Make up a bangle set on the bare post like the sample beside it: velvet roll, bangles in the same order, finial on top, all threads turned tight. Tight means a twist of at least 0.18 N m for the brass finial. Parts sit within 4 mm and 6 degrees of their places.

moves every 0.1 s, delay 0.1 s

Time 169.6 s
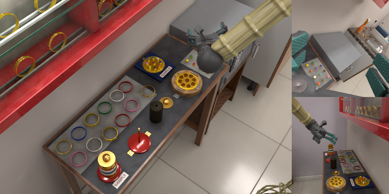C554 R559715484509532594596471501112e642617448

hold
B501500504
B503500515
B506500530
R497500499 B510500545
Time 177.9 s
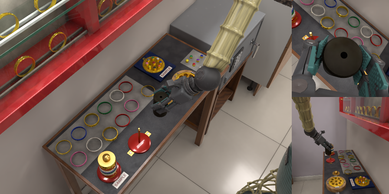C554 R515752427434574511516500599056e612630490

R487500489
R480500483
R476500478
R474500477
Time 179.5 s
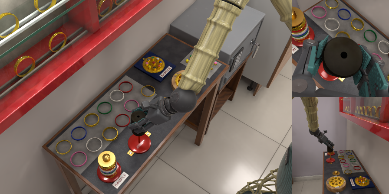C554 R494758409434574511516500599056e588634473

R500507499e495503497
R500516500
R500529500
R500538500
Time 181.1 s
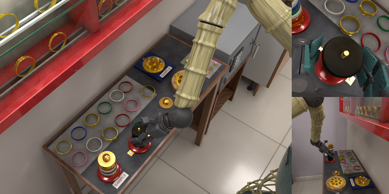C554 R494782409434574511516500599079e574653475

hold
R500499499
R500495499e502493496
R500487500
R499476500
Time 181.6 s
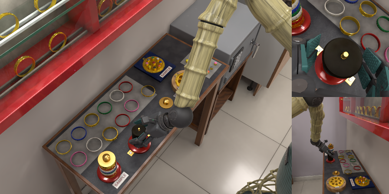C554 R494781409434574511516500599080e574652475

R496465502500500501500
R484470508500499501500
R468490517500498501500
R457508523e491513502
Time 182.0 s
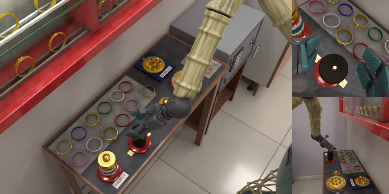C554 R489769411433573510515500599080e581643474

R455516524500499502500e486519501
R456518523501499502500e484523502
R457519523501499502500e483526502
R457520523500499502500e483526501
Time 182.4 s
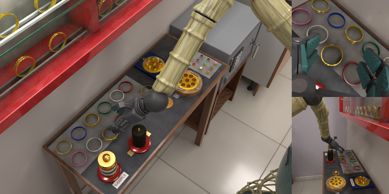C554 R469776421431572509513500599080e575651475

R457521523500499502500
R458519522
R460518521501499502500
R467515517
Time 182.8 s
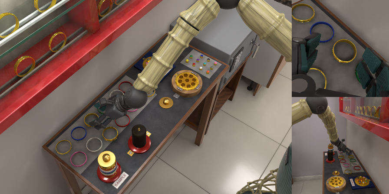C554 R450784431430571509512500599080e568662474

R478511512500499501500
R488506506
R496502502
hold
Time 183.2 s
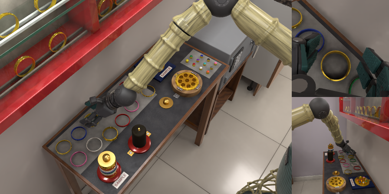C554 R441788435429570508511500599080e563669472

hold
hold
hold
R500500499
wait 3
R501505500
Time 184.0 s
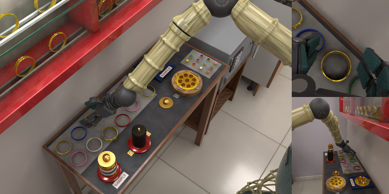C554 R441789435429570508511500599080e563669472

R502511500
R501514501
R500512501e497509501
R501507500e498504500
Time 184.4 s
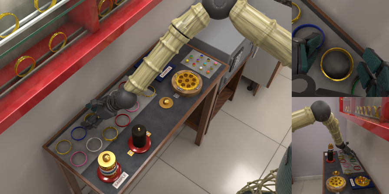C554 R441793436429570508511500599080e562672474

hold
hold
R500500500500500500483
hold
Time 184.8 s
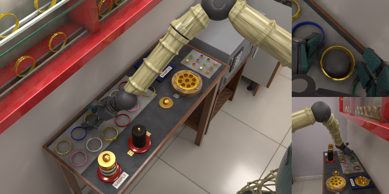C554 R442795435429570508511500599080e562674474

hold
hold
R500498500
R500491500500500500497
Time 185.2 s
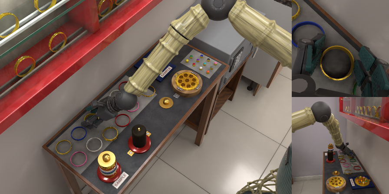C554 R442795435429570508511500599065e562674474

R502483499
R512476493
R522473487500499500500
R532473483500498500500
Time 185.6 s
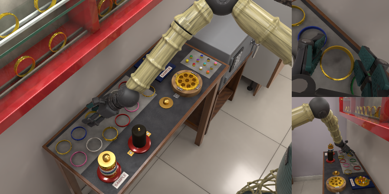C554 R447785433429570507510500599065e566665474

R538476479500498500500e520473506
R540477477500498500500
R540477476
R541477477500498499500
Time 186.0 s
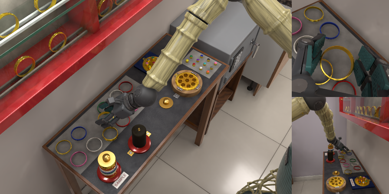C554 R462775425428569505508500600065e573657477

R541477477500498499500
R541477477500498500500
R541478477500498500500e519476499
R539481478500498499500
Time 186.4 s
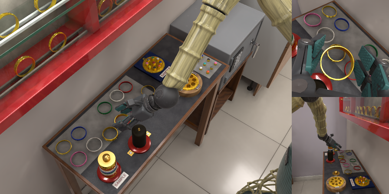C554 R480765415428569504505500600065e582647480

R534486480500498499500
R524497486
R513507492
R504508497500499499500
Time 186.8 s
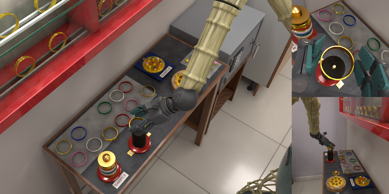C554 R493761409428569502503500600065e588640479

hold
hold
hold
R500507500
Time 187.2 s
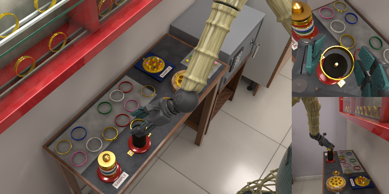C554 R494762408428570502502500600065e587641480

R500515500
R501520500
R501524500
R500530500
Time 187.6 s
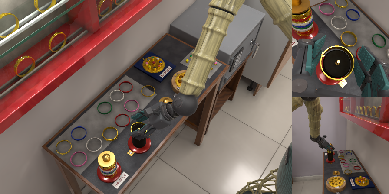C554 R494769408429570502502500600065e584645481

R500536500e482530505
R500538500e481532504
R500536500500500501500e483531504
R500528499
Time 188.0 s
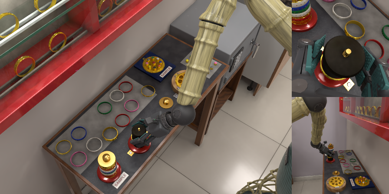C554 R494785408429570502502500600065e576658483

R501519499
R501508500
R500502500
hold
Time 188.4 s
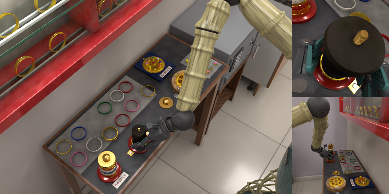C554 R494792409428569502502500600065e572666484

R500500499
R500500499500500500515
hold
hold
hold
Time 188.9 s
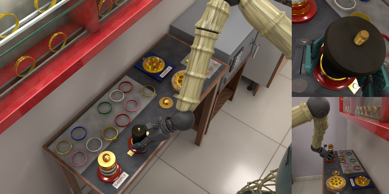C554 R494792408428569501502500600076e572666484

R500498500
R500492500
R500484500
R501471500
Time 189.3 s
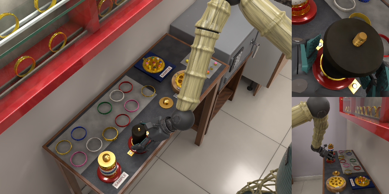C554 R494791408428569501502500600080e573665484

R500460500500499499500
R499454502e524457492
R496454506500499499500
R487467517500498499500
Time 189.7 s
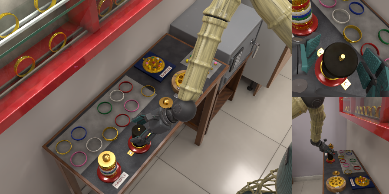C554 R494775409428570501501500600080e581651482

R478482530500498499500
R474501538500499499500
R474515538500499499500
R476526535500499499500
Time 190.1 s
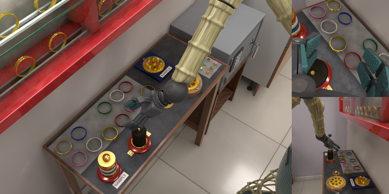C554 R485766420430571499498500600080e588644484

R479531530500499500500e489526512
R485536522500499500500e487530512
R491536513500499500500e488532512
R496529507e491527510
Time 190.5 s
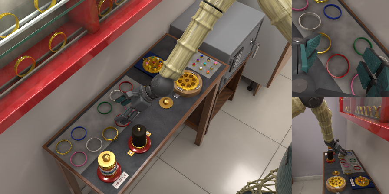C554 R476779433430572497496500600080e584655490

R499519502e494518506
R500508500500500500500e497509503
R500502499e499503501
hold
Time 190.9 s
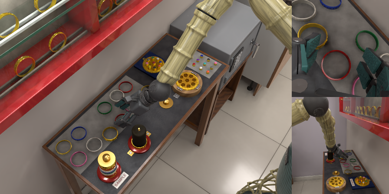C554 R475789435431572497496500600080e581663492

hold
R500506500
R501511501
R501514501
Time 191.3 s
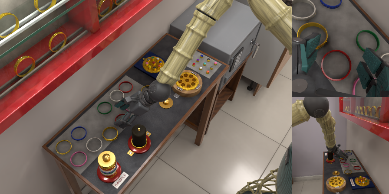C554 R475790435431572497496500600080e581664493

R500512500
R500506499501499500500
R500502499
R500500500500500500500
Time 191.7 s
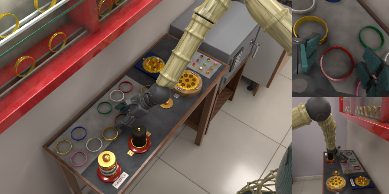C554 R475794435431572497495500600080e580668494

R500500500500500500482
R500500500
hold
hold
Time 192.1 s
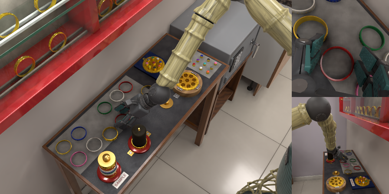C554 R475794435431572497495500600066e580669494

R500500500
R500493500
R500485500
R500473499500501500500
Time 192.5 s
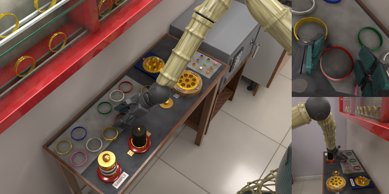C554 R475792436431572497495500600066e580668494

R501463498500502500500
R505458493500503499500
R509458486500503500500
R515464477500504500500e510465480
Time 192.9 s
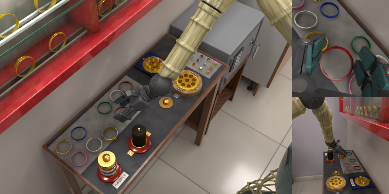C554 R476776434431572499498500600066e585654490

R520471470500504500500
R523476465500503500500
R523480463500503500500
R522486465500503500500
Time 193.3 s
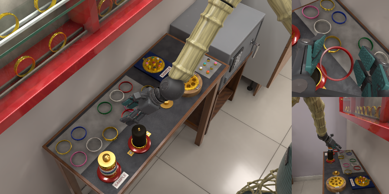C554 R486764420430572502504500600066e589642482

R520492469500503499500
R513500479500502499500
R507506489500501500500e493500492
R503505495e495502497
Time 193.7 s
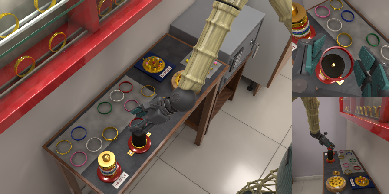C554 R493762409431572505508500600066e587637475

hold
hold
hold
R499507500
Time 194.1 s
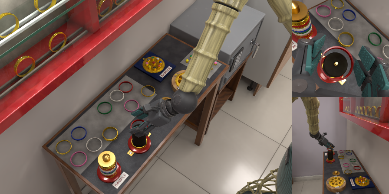C554 R494762408431572505508500600066e586637474

R499513500
R500518500
R500521500
R500526500
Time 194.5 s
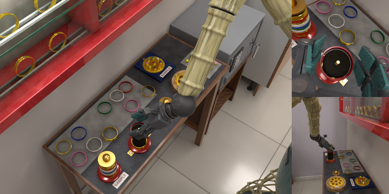C554 R494769408431572505508500600066e583641475

R500532500
R500535500e482528503
R500533500
R501525500
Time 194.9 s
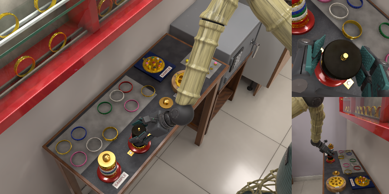C554 R494783409431572505508500600066e576652477

R501516500
R500508500
hold
hold
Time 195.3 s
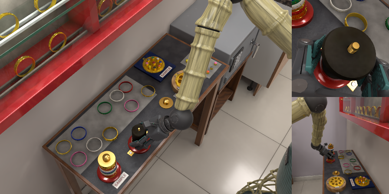C554 R494789409431572505508500600066e572659478

R500500500500500500514
hold
R500500500
hold
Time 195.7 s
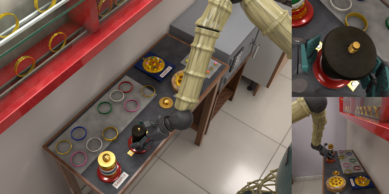C554 R494789409431572505508500600080e572660478

R500495500
R500487500
R500475499500501500500
R501463499500502499500e516467491
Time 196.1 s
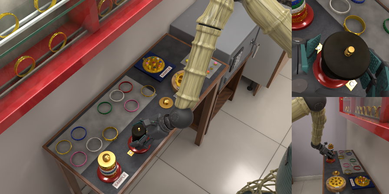C554 R494785409431572505508500600080e573658478

R501455501500503499500e522459489
R501451505500504500500e527458491
R503461518500504500500
R505480535500504499500
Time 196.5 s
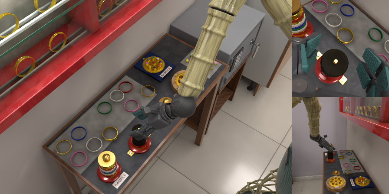C554 R494766411431572509513500599080e583642475

R506500547500505499500
R506514549500504500500
R506521548500503500500
R506522547500503500500e514518528
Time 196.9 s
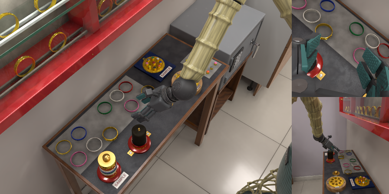C554 R496767431433573512518500598080e593640486

R507522547500504500500
R507522547501504500500
R507522548501503500500
R507523547500503499500
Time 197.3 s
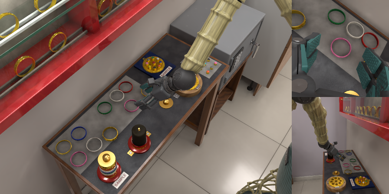C554 R499777452433573516523500597080e600649499

R507522545500503499500
R506519543500503500500e515516519
R505516535500503500500
R504512524
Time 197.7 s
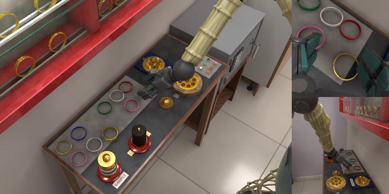C554 R501786472435573519528500596080e607657510

R502506513
R501501505500501500500
hold
hold
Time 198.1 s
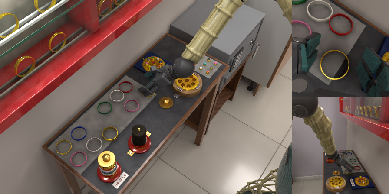C554 R502789477435573519529500596080e610660513

R500500499
R500503499
R500508499
R500511499
R500512499
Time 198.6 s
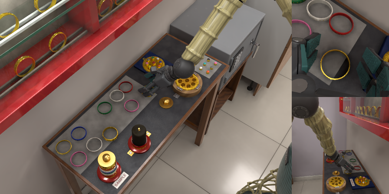C554 R502790477435573520529500596080e609662513

R500510499
hold
hold
hold
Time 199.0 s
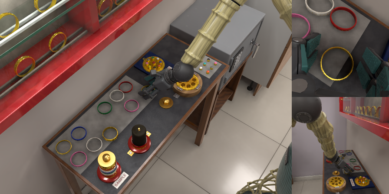C554 R502795477435574520529500596080e607665514

R500499500501500500483
hold
R500500499500500500500
hold
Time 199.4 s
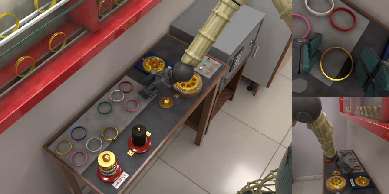C554 R502794477435573520529500596066e607665514

R500496500
R500489500500500500496
R500481493500499500500
R498475481500498500500
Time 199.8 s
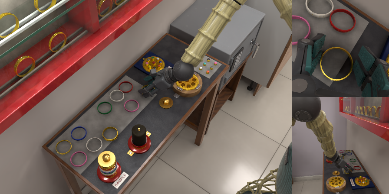C554 R502792477435573520529500596066e608663514

R496474469500498500500
R494477460500497500500e486477478
R493479455500496500500
R493480454500496500500
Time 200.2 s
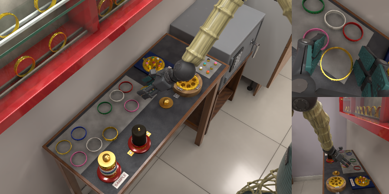C554 R501782465434573517526500597066e606654507

R493480453500496500500
R493480454500496500500
R493480454500496500500e484480471
R493480454500496500500
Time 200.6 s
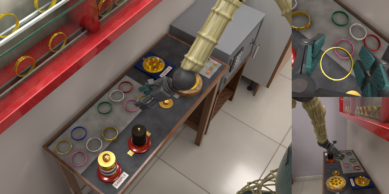C554 R498773444433573514520500598066e599646496

R494481454500496500500
R494481454500496500500
R494483456500496500500
R494487458500496500500e487488472
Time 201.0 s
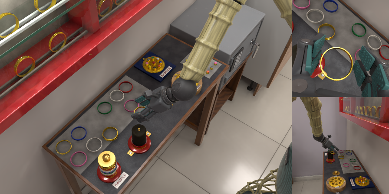C554 R496764424433573510514499599066e592638482

R495495467499496500500e488494479
R496503479499497500500e489502490
R498506491
hold
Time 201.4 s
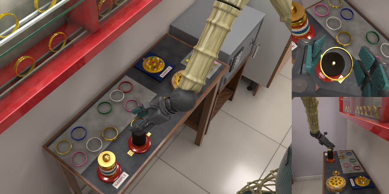C554 R494762409432573506509500600066e587635473

hold
R501499499
R500500499
R499505500
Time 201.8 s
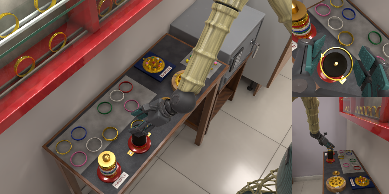C554 R494763408432573506509500600066e586636473

R500512500
R500519500
R500525500
R500531500
